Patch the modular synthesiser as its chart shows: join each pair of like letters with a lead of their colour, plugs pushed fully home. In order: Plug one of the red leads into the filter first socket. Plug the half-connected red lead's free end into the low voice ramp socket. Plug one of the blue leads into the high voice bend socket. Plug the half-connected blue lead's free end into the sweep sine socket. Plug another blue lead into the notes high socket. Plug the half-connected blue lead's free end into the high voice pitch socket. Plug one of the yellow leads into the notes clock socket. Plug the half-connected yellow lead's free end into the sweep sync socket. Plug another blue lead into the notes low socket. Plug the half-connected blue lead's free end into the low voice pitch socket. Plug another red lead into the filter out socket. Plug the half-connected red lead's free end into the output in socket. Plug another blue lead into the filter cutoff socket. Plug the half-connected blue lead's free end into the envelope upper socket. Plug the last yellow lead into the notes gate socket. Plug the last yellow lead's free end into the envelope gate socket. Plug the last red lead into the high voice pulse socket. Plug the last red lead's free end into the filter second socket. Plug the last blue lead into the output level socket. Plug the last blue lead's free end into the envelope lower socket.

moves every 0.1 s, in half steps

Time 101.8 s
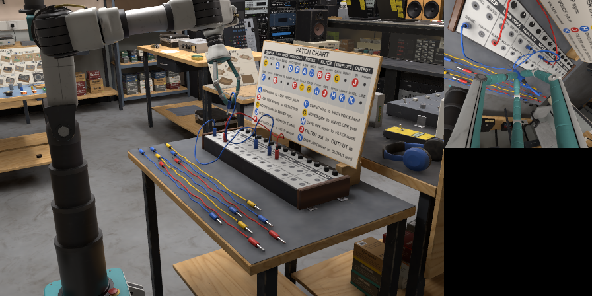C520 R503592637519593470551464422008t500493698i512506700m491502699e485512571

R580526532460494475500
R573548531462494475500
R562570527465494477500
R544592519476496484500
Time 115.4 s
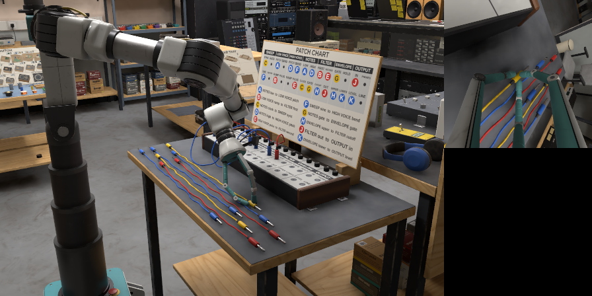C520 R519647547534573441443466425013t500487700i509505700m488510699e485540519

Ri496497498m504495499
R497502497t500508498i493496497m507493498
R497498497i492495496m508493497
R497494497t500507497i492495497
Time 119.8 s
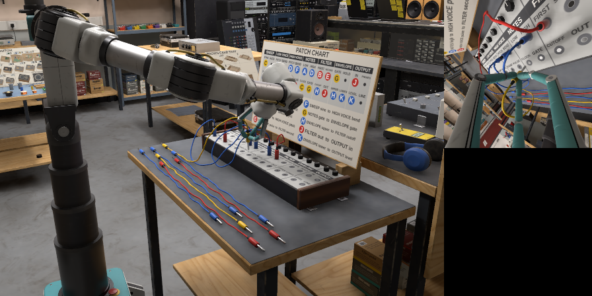C520 R522618613475579556436530429006t500491699i504502697m490509699e479546508

R499522496t500505499i498500500m505492498
R499526496t500504499m504493498
R499520498i499500500
R498514501t500503499i500501500m504494498
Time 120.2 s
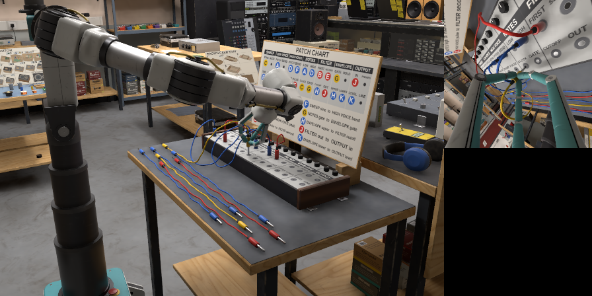C520 R522622613475579556436530429006t500490699i504502698m489509699e479548508

R496512501498500501500
hold
hold
hold
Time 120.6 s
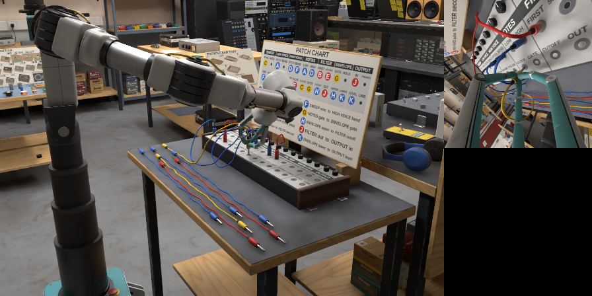C520 R522624613474579556436530429007t500490699i504503698m489509699e479549509

hold
R496502501
R496504501i500499500m503496499
R496506501t500501500i500499500m501499500
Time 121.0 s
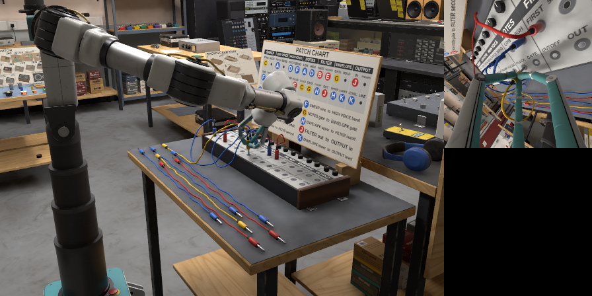C520 R522624613474579556436530429007t500490699i504503698m489509699e479549509

R498502501t500499500i501500500m499500500
Rt500498500i501501500m499500500
Rt500498500i502502500m498501500
Rt500498500i503502500m498501500
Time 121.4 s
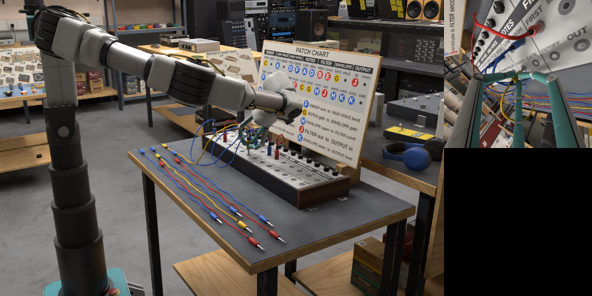C520 R522625613474579556436529429011t500487699i506504698m487510700e479549509

Rt500495500i507504501m495503500
Rt500492500i511506501m493503500
Rt500493500i510505501m495501500
Rm498499500
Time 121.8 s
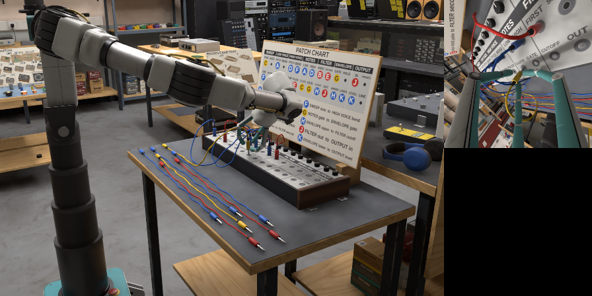C520 R522625613474579556436529429029t500479699i517510699m481512700e479549509

hold
R496496501497500497500t500499500i501501500
R495496504491500495500
R494494507482500492500
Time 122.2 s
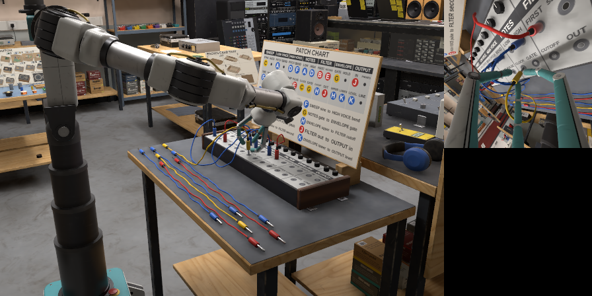C520 R522625613476581553437528428031t500478699i519511699m481511700e479548509

R492490512474500489500
R491486515468500485500
R491486515463500483500
R491482515460500482500
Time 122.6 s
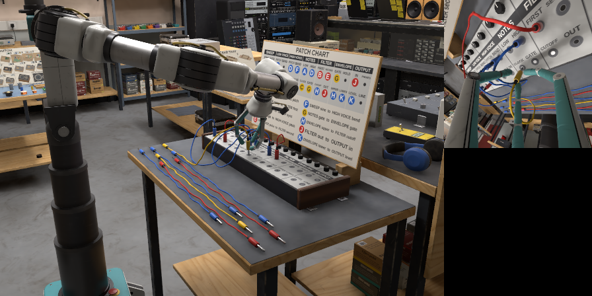C520 R521624614481590540438521424031t500478699i519511699m481511700e483542514

R491478515460500482500
R489474515460500482500
R491474515461500483500
R491474515464500485500
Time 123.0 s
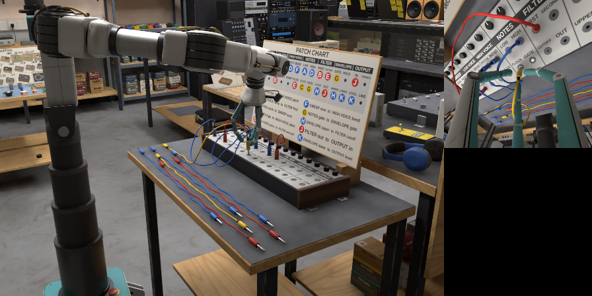C520 R520621615492598517440509421031t500478699i519511699m481511700e487533523

R492476512468500485500t500502500i498499500m502498500
R493480509473500487500t500503499i496498499m505497498
R494484507478500489500t500504499i495497499m506497498
Rt500501500i500499500m501499500
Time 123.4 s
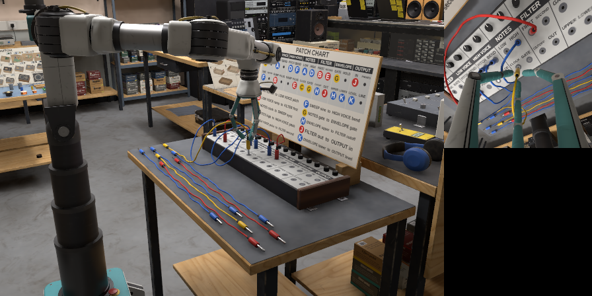C520 R520619615499600503440502420023t500481698i515509699m486508698e489527532

R497494503492500497500t500502500i497498500m503498500
Rt500499501i502501501m497501501
hold
Rm497502501
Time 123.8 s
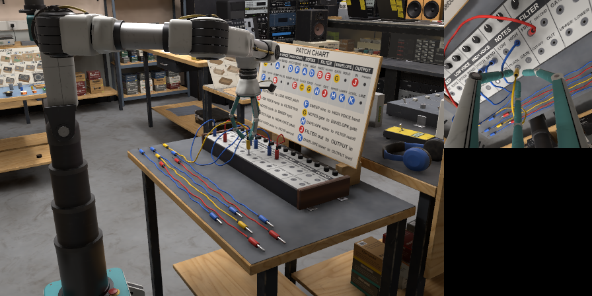C520 R520618615500600500440500420024t500481699i516509699m485509699e489526534

hold
R497498503t500504500i496498500m503498500
R495498509t500505500m504498500
R494498511t500505500i496498500m504498500
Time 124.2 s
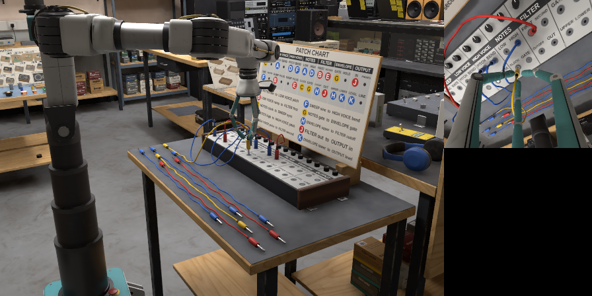C520 R520618616500600500440500420017t500485699i513507699m487508699e489526534

Rt500505500i496498500m504498500
R497496503t500505500i496498500m504497500
R500496496t500505500i496498500m504497500e500498496
R503502492t500505500i496498500m504498500e499498492
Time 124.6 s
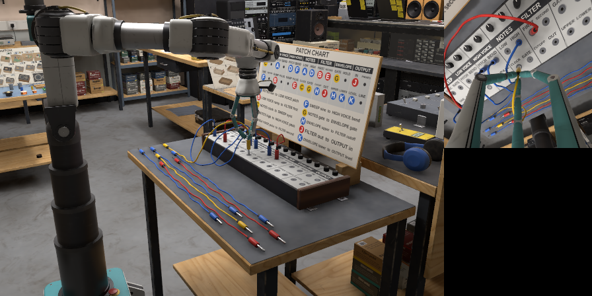C520 R520618616500600500440500420007t500491700i509505699m491505699e489526535

R501512493t500505500i496498500m504498500e499504498
R500524496t500499500i500499500m504498500
R497534499t500499500i501499500m500499500
R498540501t500506498i494495497m505497497
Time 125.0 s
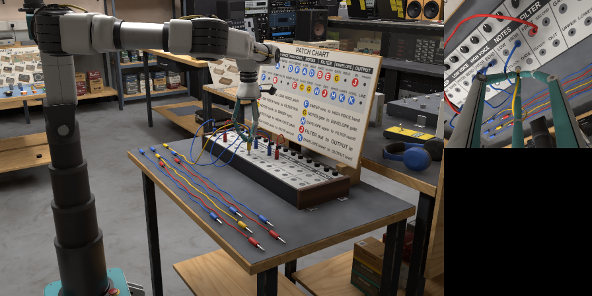C520 R521622615500600500440500420006t500491700i509505700m493504700e489527535

R498542501t500510497i489494496m509495496
R497536499
R497534497
hold
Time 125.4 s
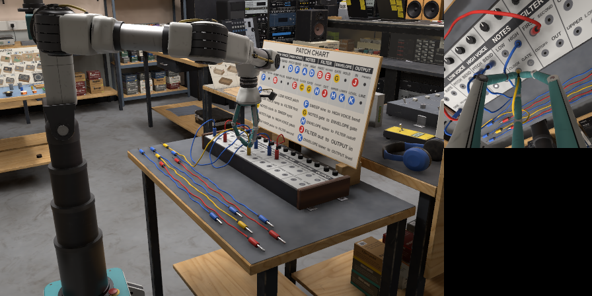C520 R521626615500600500440500420004t500493699i508506699m494504699e489529536

hold
hold
R496508500m508495497
R497504499t500503499i495495498m504497499
R497498499t500495500i502500500m496502500
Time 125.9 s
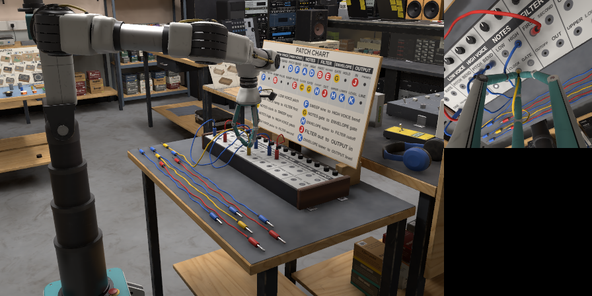C520 R521626615500600500440500420004t500493699i508506699m494504699e489529536

R496490500t500489500i508503500m491505500
R496474500t500489500i509504500m490506500
R496452500t500492500m492504501
R493422503t500498500i502501500m497501501
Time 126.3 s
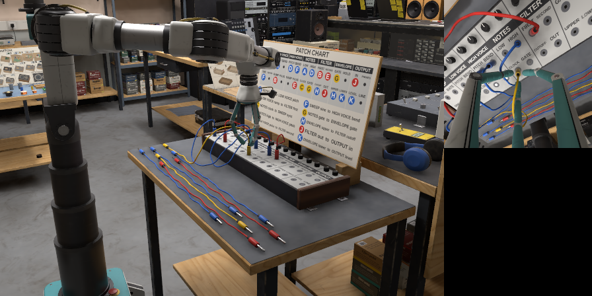C520 R521623615500600500440500420025t500481699i517510699m484509699e489528535

R485400506
R466386516503498501500
R443388525504494500500
R417406536511484500500
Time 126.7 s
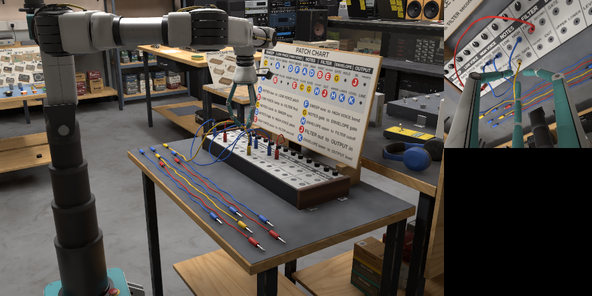C520 R518608616500600501441501420026t500481699i517510699m483509700e489520533

R399430543517474500500
R388454549523466499500
R383472552526462500500
R382486554528460500500
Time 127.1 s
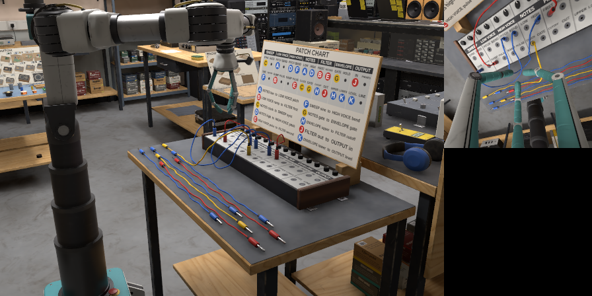C520 R499596626500599513456511411026t500481699i517510699m483509700e488518529

R381496559528460500500e498516486
R383504562530460499500e500518494
R386508565530460499500
R390516568530460499500
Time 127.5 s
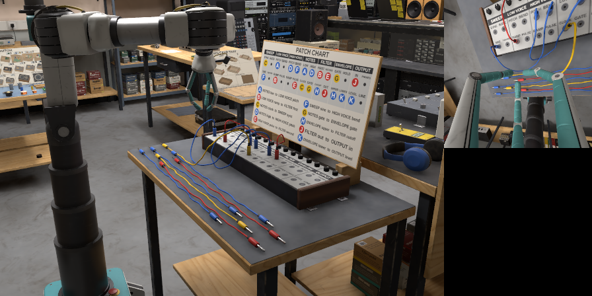C520 R482596635497596526475525407026t500481699i517510699m483509700e488520528

R393522571529460501500
R399530575529460501500
R405538579530460499500
R410546582530460499500
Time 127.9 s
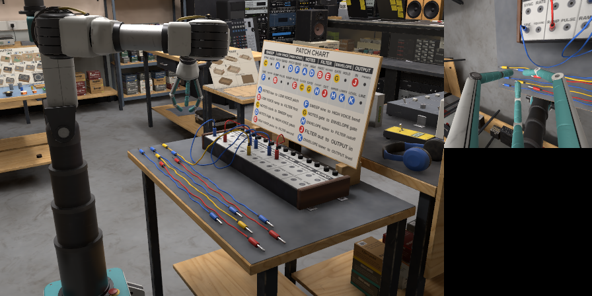C520 R465600648489591540496540408026t500481699i517510699m483509700e489528533

R417554583530460499500
R426564584530460499500e490580541
R432574583530460499500e484590541
R441588578530460499500e478598537
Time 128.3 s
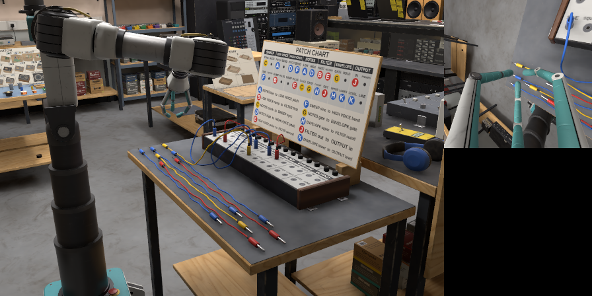C520 R450611664478582552520556420026t500481699i517510699m483509700e488541542

R449600570530462499500
R460610557525470498500
R470612544519478499500
R481602527512488497500
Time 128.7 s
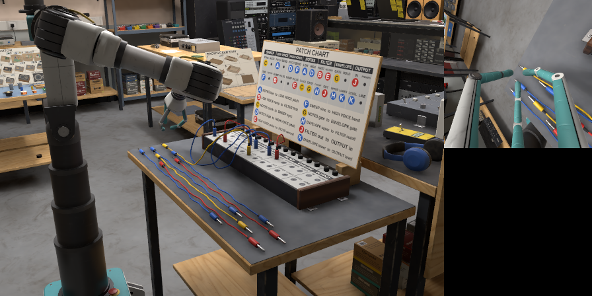C520 R442628675467575558534567434026t500481699i517510699m483509700e482559548

R489586515
R494554507
R494528502
R496508501500500500500
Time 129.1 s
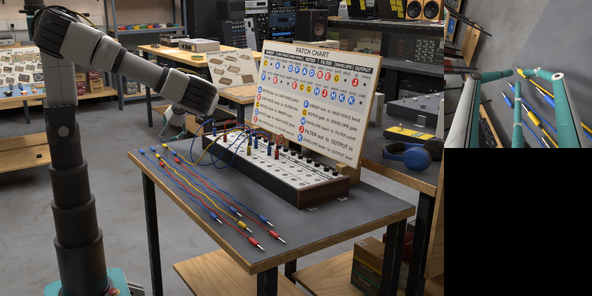C520 R441639677466573559536568436026t500481699i517510699m483509700e479566549

hold
hold
hold
R493516509500498500500
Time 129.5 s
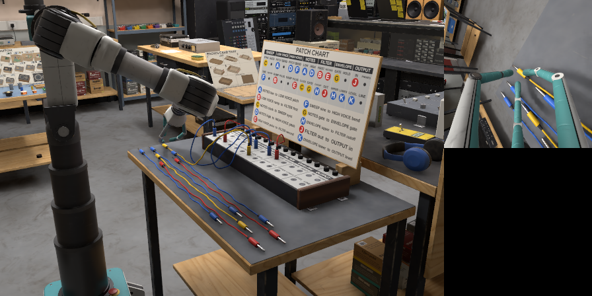C520 R440639677466573559536568436026t500481699i517510699m483509700e479567549

R490534517500496500500
R488548518500496500500
R489548515
R492534507499498498500
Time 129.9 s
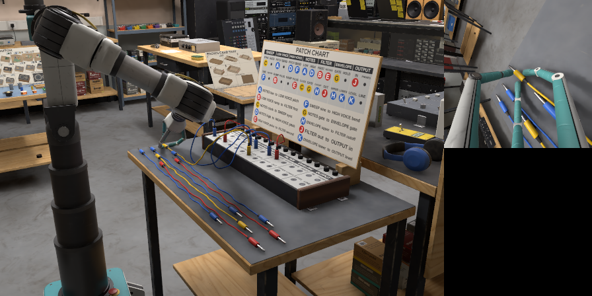C520 R439647680464573558538568437026t500481699i517510699m483509700e476571552

hold
hold
R496506501t500502500i499501501m503501500
Rt500504500i497500501m505500500
Rt500504500i497500501
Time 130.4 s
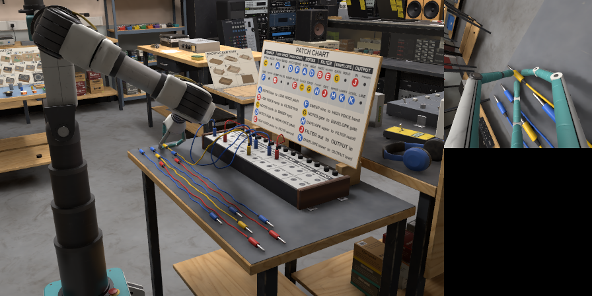C520 R439648680465573558538568437019t500483699i515506699m485505699e475572553

Rt500504500i496501501m504500501
Rt500504500i496501501m504500501
Rt500504501i500503501m500503501
Rt500501499i497501499m503501499
Rt500503498i494499498m506499498
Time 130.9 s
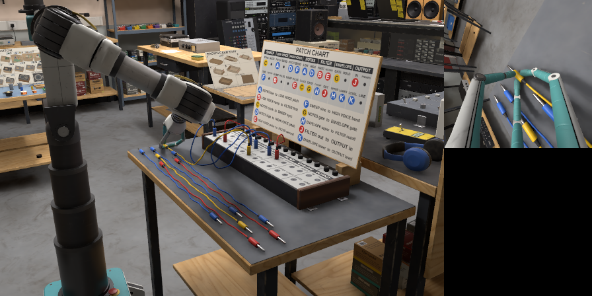C520 R439648680465573558538568437013t500487699i513504699m488504699e475572553

hold
hold
R496498500t500504499i492499498m507498498
R496494500t500505499i491498498m509498498
R497490499i490498497m509497497
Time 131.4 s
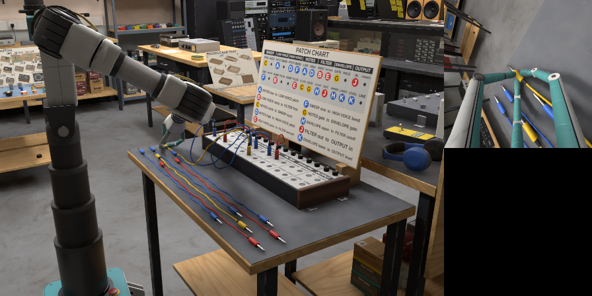C520 R439648680465573558538568437011t500488699i512504699m489504699e475572553

R497482499i490497497
R501464493t500502499m510496496
R507446486i490496496
R513422480493496492500m510497497
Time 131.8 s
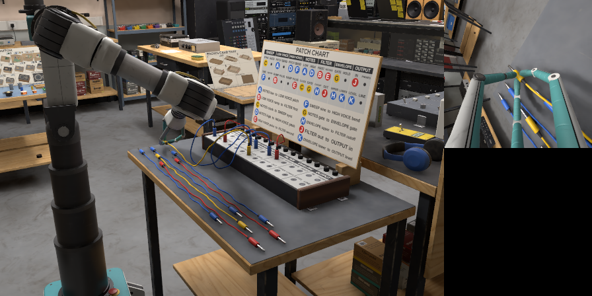C520 R440642678465574558538568437010t500490698i512504699m489504699e477569551

R516404476485494484500i490497497m510498497e543404506
R517396478476490477500e547380531
R518398480471488471500i490498497e540370546
R519400482468488468500
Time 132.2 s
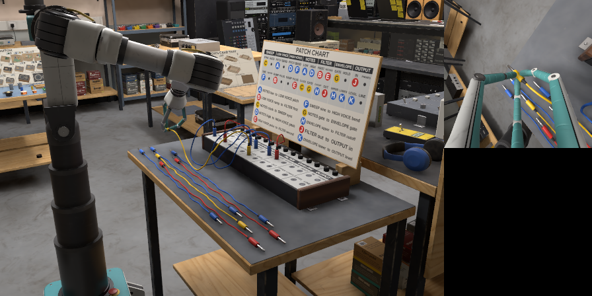C520 R444626674472584546550554432010t500490698i512504699m489504699e484552555

R520400481465486467500
R524402484465486467500
R527402487465486467500m510498497
R533406491465488467500t500501500
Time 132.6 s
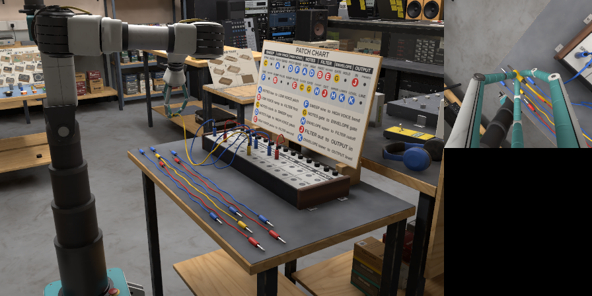C520 R449610670487595527563529428010t500490698i512505699m489504699e487531566

R539410495465488467500
R550418501467486466500
R559428508467486466500
R570442517467486466500
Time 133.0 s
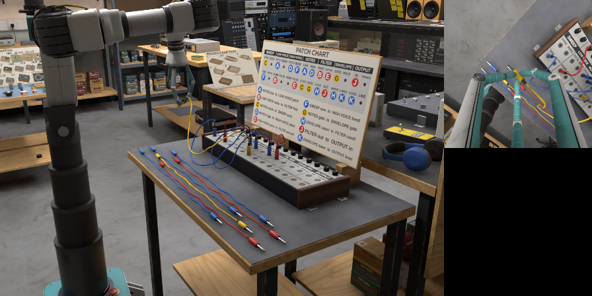C520 R459598669504600508572502431010t500490698i512505699m489504699e483515577

R577454525467488466500i489497496m511499496
R581466530467488466500
R586478530467488466500i489498497
R586488532467486466500i490498497m510499497
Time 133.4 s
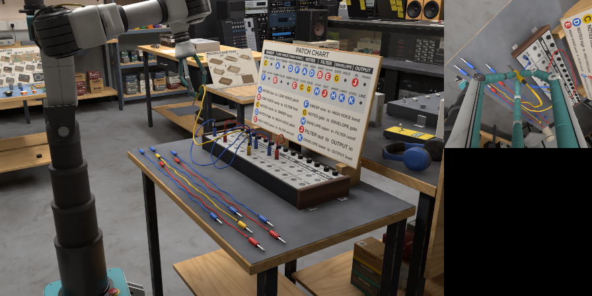C520 R473593672521598492575479437010t500490698i512505699m490504699e475507592

R586498532466486464500
R584510533466486464500
R582522532469486465500i489498496
R577544529469486467500
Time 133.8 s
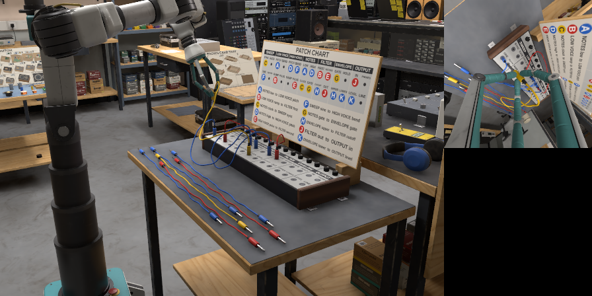C520 R491594676542587474572451451010t500490698i512505699m489505699e465508607

R569568526473488470500
R549592519480490478500m511499497
R531606513e471622529
R515602505497496493500e489626509
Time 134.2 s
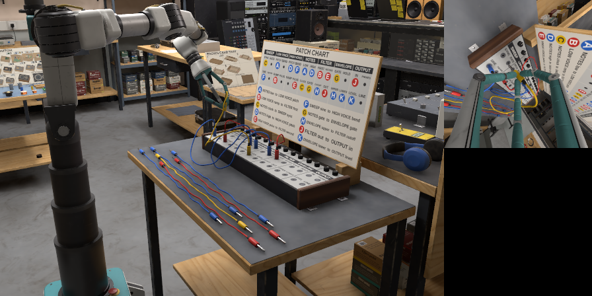C520 R499606679552579467568438461010t500490698i511505699m489505699e455521618

R506590498e495612498
R502558495m511499496
R499528496
hold
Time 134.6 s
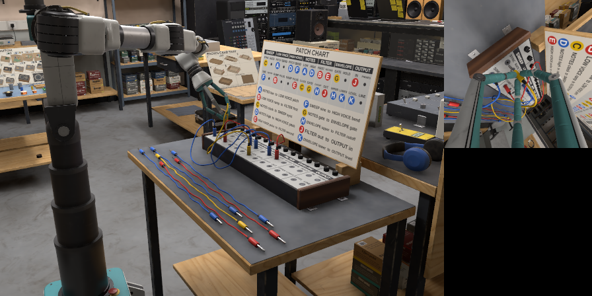C520 R501618679553578467568437461010t500490698i511505699m489505699e455535617

hold
hold
hold
hold
hold
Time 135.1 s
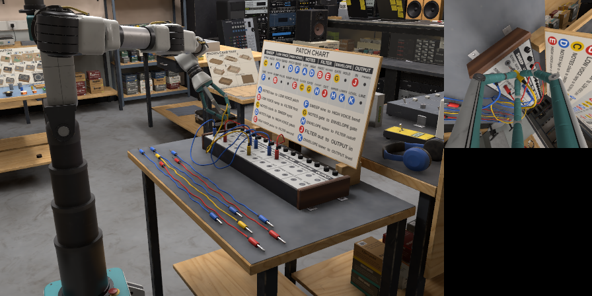C520 R501618679554578468567437461010t500490698i511505699m489505699e455535617

R499498496
hold
hold
hold
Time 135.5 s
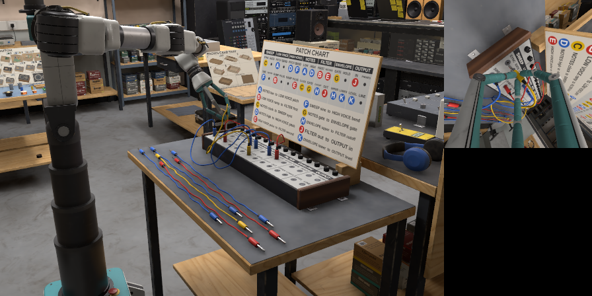C520 R501618679554578468568437461010t500490698i511505699m489505699e455535617

hold
R501510497498500494500e490526502
R505522496496500491500e484554504
R503526497e484558502
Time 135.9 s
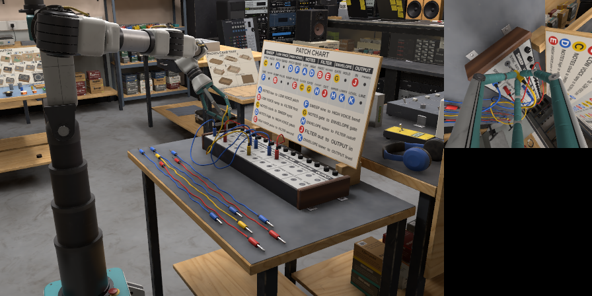C520 R501620679555577467566436461010t500490698i512505699m489505699e454539617

R501522497e487544501
R499514498e491532499
R499512498e492522501
R499508498499500498500e492516501
